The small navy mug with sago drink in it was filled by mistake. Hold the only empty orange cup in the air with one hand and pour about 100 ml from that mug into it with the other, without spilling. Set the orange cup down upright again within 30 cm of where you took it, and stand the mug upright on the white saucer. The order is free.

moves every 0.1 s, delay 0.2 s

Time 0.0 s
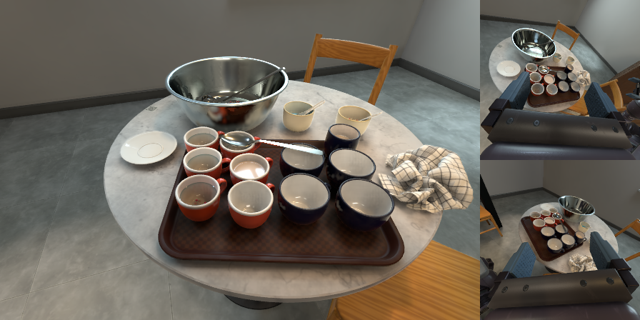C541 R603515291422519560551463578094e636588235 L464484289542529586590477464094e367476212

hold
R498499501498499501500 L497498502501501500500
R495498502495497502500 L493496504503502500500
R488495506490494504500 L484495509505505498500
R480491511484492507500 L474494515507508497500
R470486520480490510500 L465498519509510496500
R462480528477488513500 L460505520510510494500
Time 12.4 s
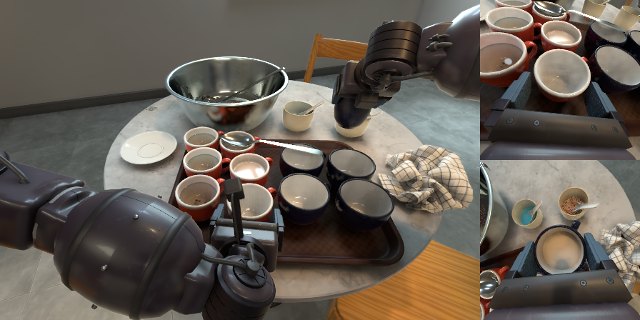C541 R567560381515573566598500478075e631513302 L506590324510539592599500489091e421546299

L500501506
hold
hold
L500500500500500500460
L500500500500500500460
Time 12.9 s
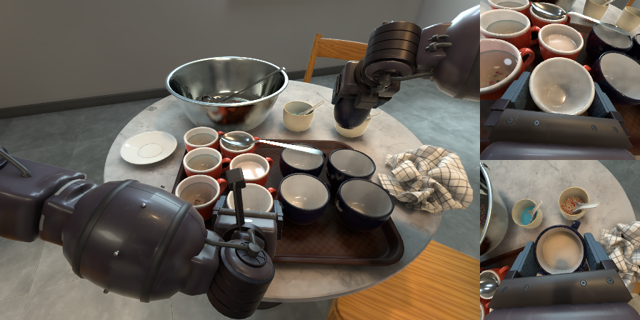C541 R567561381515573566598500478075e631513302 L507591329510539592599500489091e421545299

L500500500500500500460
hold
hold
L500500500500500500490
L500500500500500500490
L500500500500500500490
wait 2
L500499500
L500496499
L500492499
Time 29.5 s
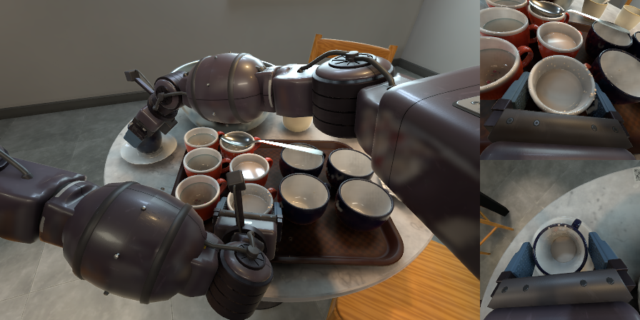C541 R438588387436573524536500593094e540535332 L507592329511539592599500488090e421545299

hold
hold
hold
hold
hold
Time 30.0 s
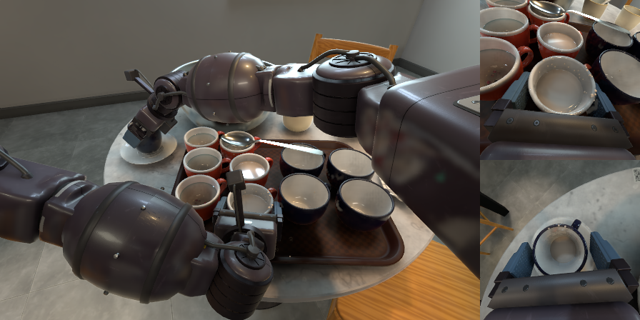C541 R438587387436573524536500593094e540535332 L507592329511539592599500488090e421545299

hold
R501498500 L499500498499499500500
R501494500 L499498496
R502488499 L499496491
R503485499 L499495486
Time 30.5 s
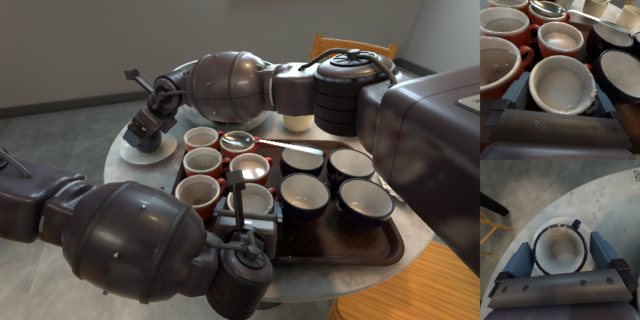C541 R438586387436573525536500593094e540535332 L507592328510539591599500489090e421545299

R506478498 L498492480
R508471497 L497488476500500500504
R512465495 L497481475
R515464494499500499500 L498475476
R515469495 L499474481
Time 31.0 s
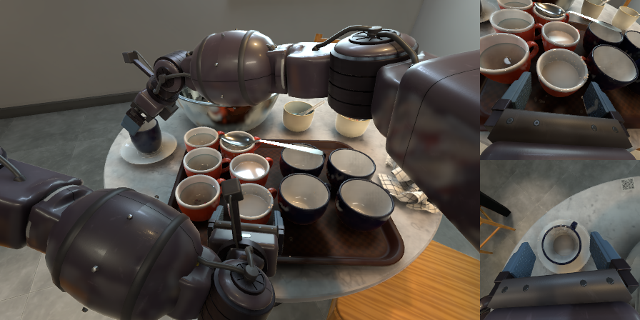C541 R442573386436573525536500593094e547526334 L505586317510539591599500489090e420545299

R512475495 L498478486
R509484497500500500500 L498485491e503491503
R506489498 L500490495e503493502
L501495498
L500498499
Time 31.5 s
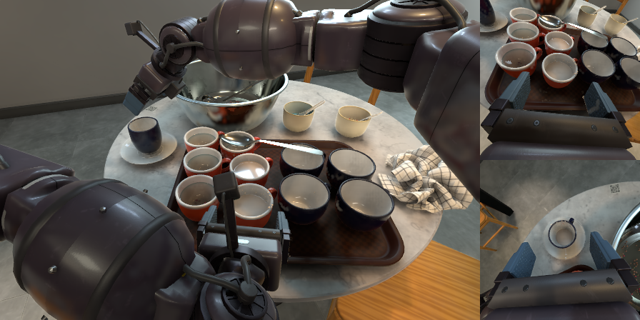C541 R448562384437573524536500593094e554519335 L505576310510539591599500489094e421540300

R500500500
hold
hold
hold
hold
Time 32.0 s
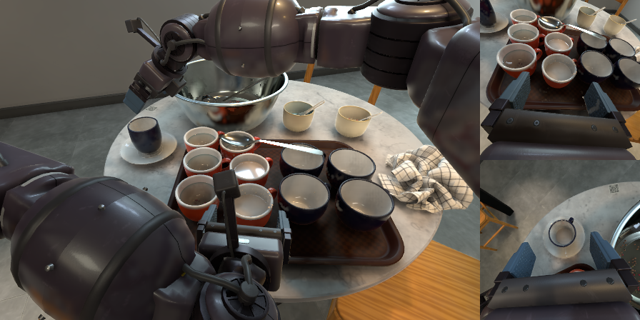C541 R448561384437573524536500593094e555518335 L505576310510539591599500489094e421540300

hold
R499500500
hold
R500499500
hold
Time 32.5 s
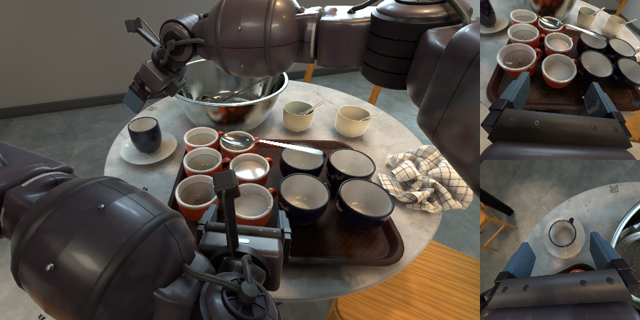C541 R447561384437573524536500593094e554518335 L505576310510539591599500489094e421540300

hold
hold
hold
hold
hold
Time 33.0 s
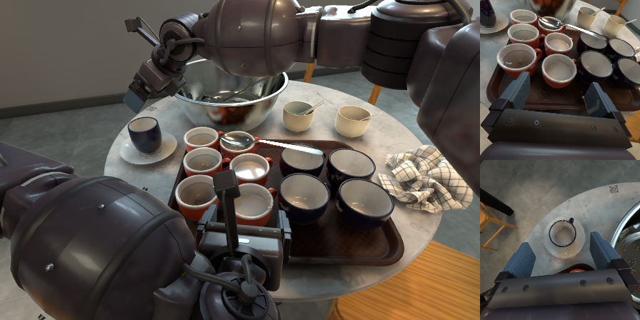C541 R448561384437573524536500593094e554518335 L505576310510539591599500489094e421540300

hold
hold
hold
hold
hold
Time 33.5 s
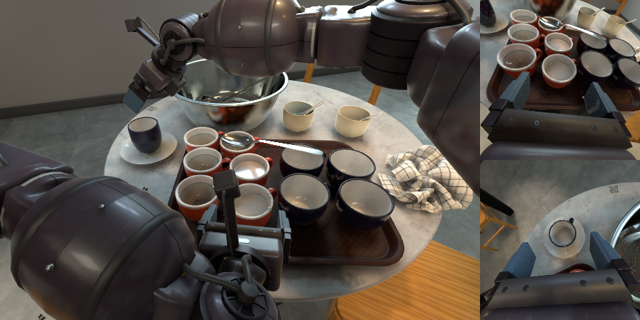C541 R448561384437573524536500593094e554518335 L505576310510539591599500489094e421540300

hold
hold
hold
hold
hold
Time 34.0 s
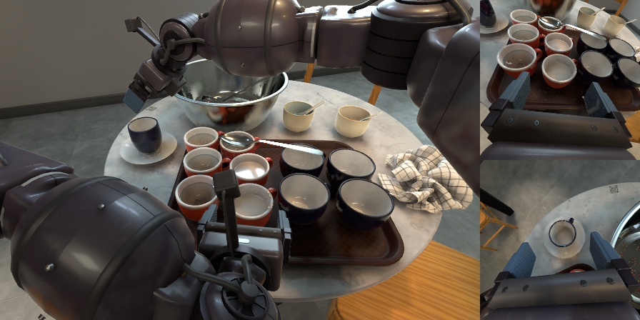C541 R448561384437573524536500593094e554518335 L505576310510539591599500489094e421540300

done
